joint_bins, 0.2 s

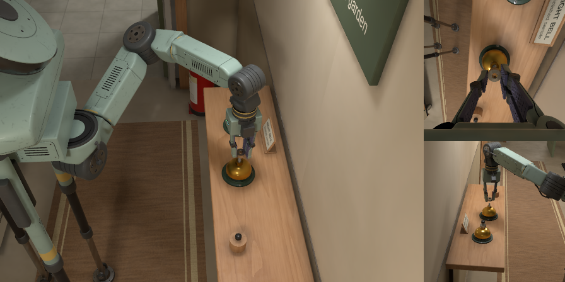R joints -64 114 75 108 62 96 -150, 659 30 112, 0 0 -100, 98 20 0, 25. Torso joints 591. Camera 522 -790 1049, 5 67 -74, 100 -6 1

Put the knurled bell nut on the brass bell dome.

127 126 131 132 131 124 128 0 128
